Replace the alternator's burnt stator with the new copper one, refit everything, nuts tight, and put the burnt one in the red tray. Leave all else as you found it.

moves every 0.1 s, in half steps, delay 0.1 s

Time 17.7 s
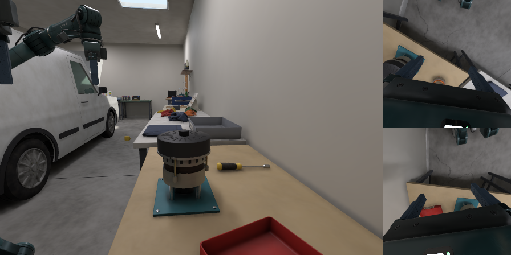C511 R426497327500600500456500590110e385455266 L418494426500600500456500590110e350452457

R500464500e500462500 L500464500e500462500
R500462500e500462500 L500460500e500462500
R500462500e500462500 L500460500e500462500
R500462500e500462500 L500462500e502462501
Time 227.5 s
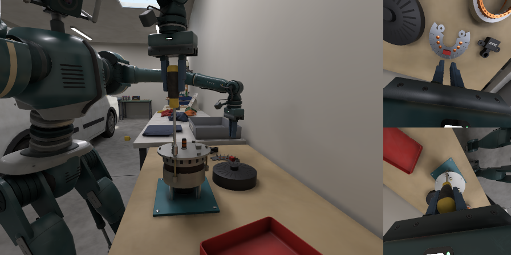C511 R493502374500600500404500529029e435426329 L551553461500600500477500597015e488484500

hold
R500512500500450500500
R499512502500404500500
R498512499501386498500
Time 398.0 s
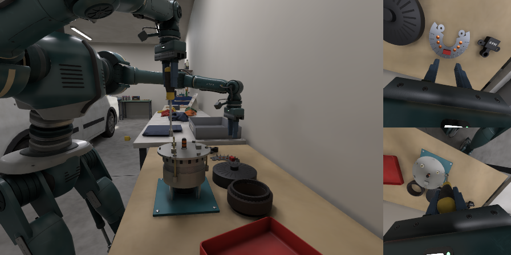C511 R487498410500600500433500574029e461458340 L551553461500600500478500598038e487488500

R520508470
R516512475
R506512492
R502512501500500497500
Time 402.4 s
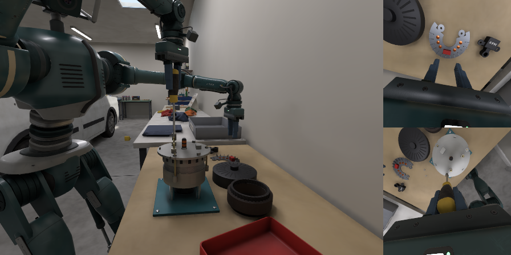C511 R489501406500600500466500406029e449435342 L551553461500600500478500598038e487488501

R500500500501388498500
R500500500500388500500
R500500500500388500500
R499502502501388498500e514524495
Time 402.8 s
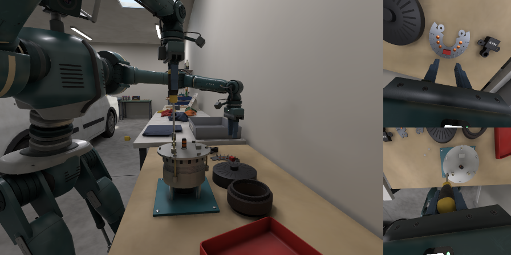C511 R489501406499600500556501417029e453442339 L551553461500600500478500598038e487488500

R500502500501388498500
R500500500500388497500
R502500501501388498500
R500500500500386500500
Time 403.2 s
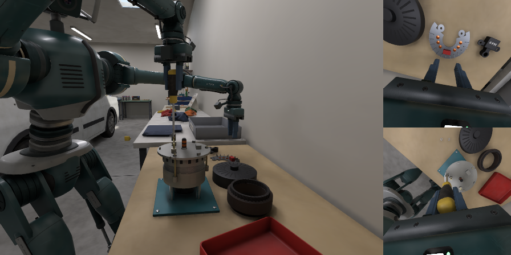C511 R490501406500600499599500486029e456448338 L551553461500600500478500598038e487488500

R500500500500386500500e510520497
R499500502501388498500
R499500502501388498500
R500500500500388500500
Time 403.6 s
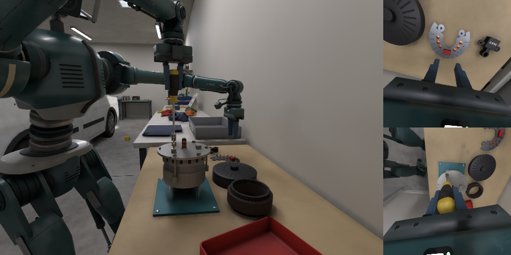C511 R490501406500600499577500564029e458453337 L551553461500600500478500598038e487488500

R500500500500386500500
R500500503501386498500e507516500
R502500501501388498500
R500500500501388498500
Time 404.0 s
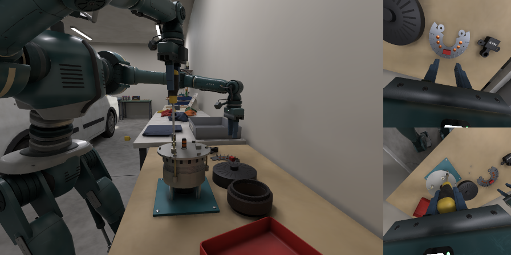C511 R490501406501600500514500599029e460457337 L551553461500600500478500598038e487487500

R500502500498386499500
R499502502498394499500
R499506502500434500500
R500510500500476500500
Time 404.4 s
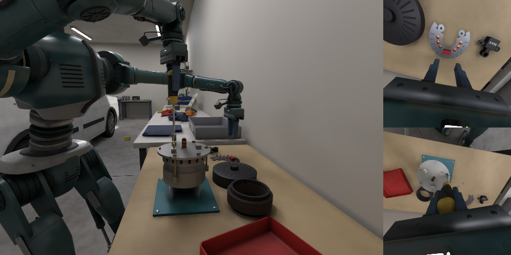C511 R490502406501600500438501579029e462462337 L551553461500600500478500598038e487488500

R501508498500496500500
hold
R500500500
hold
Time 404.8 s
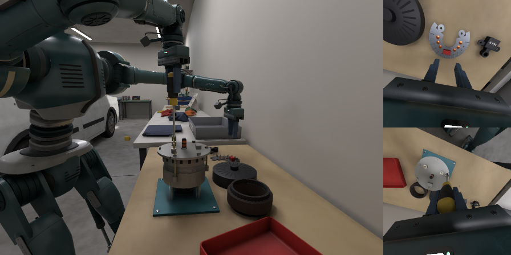C511 R490503406501600500437500578029e462462337 L551553461500600500478500598038e487488500

R500500500500508500500
R500500500500546500500e496486499
R500500500500588500500
R498498499500608500500
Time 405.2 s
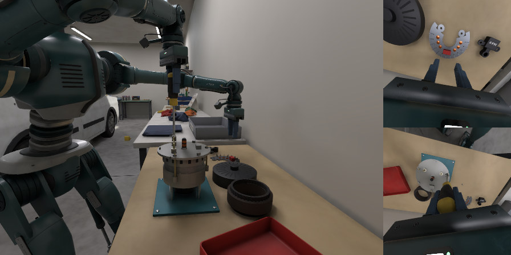C511 R490503406501600500466500594029e461460337 L551553461500600500478500598038e487487500

R498498499499612502500
R501498498499612502500
R498500499499612502500
R498500499499614502500e490476503
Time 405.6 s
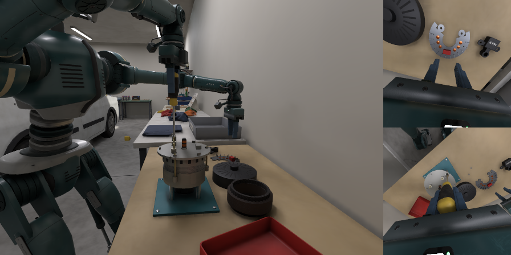C511 R490503406501600500556500583029e460457337 L551553461500600500478500598038e487488500

R498500499499612502500
R498500499499612502500
R498500499499612502500
R498500499499612502500
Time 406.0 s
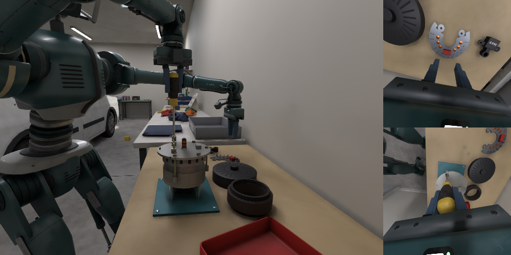C511 R490503406501600500597500524029e458452337 L551553461500600500478500598038e487488500

R498498499499612502500e488472506
R500498500499612502500
R500498500500612503500
R498500499500612503500
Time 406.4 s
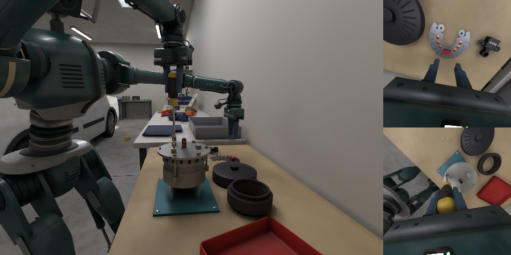C511 R490503406500600500583500445029e455446338 L551553461500600500478500598038e487488500

R498500499499612502500e486470509
R499498502499614502500
R500498500499612502500
R500498500500612503500
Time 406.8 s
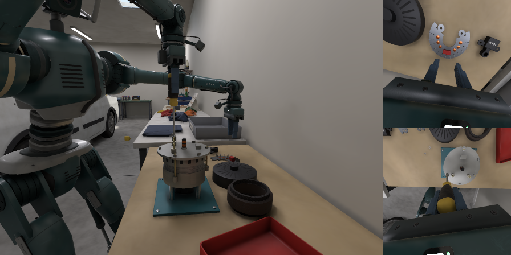C511 R490503406500600500504500400029e452440340 L551553461500600500478500598038e487488500

R500498500500612503500e479468514
R500498500499612502500
R499498502499612502500
R500500500500612500500
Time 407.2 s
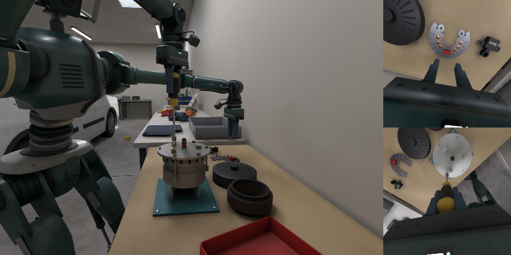C511 R489503406500600501429500430029e448434343 L551553461500600500478500598038e487488500

R500500500500614500500
R500498500500612500500
R500498500499606502500
R501490498500566500500
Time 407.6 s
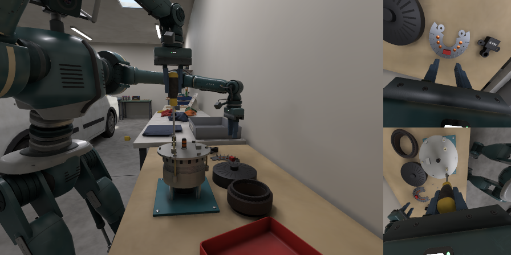C511 R489503406500600501400500500029e443428348 L551553461500600500478500598038e487488500

R501484498498514499500
R500486500498456499500
R500494500501412498500e516518479
R500500500501392498500
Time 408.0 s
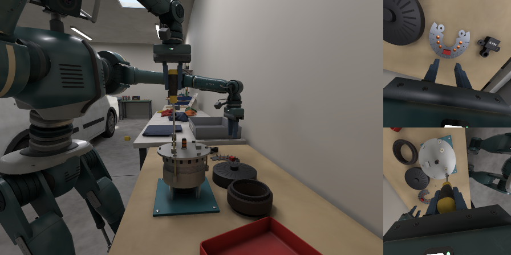C511 R489501406500600501404501472029e443428347 L551553461500600500478500598038e487488500

R500500500501386498500
R500500500498390499500
R500500500498390499500
R499500502501388498500
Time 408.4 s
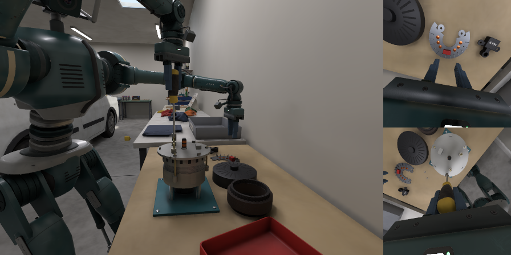C511 R489501406500600500457500410029e449435342 L551553461500600500478500598038e487488500

R500500500501388498500
R500502500501388498500e517526490
R500500500500388500500
R500500500500388500500
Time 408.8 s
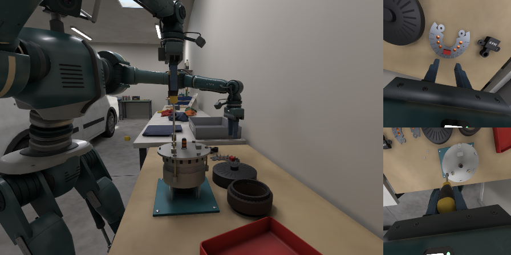C511 R489501406499600500538500408029e453442339 L551553461500600500478500598038e487488500

R500500500501388498500
R500500500501388498500
R499500502501386498500e512522497
R499500502501386498500
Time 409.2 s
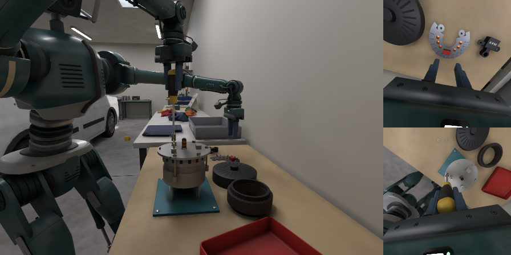C511 R490501406499600500594501467029e456448338 L551553461500600500478500598038e487488500

R500500500501388498500
R501502498498388499500
R500500500498388499500
R500500503501388498500e507518500
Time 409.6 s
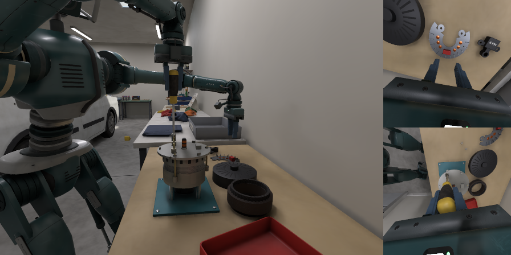C511 R490501406500600499588501548029e459453337 L551553461500600500478500598038e487487500

R500500503501388498500
R500500500500388500500
R500500500500386500500
R500500500500386500500
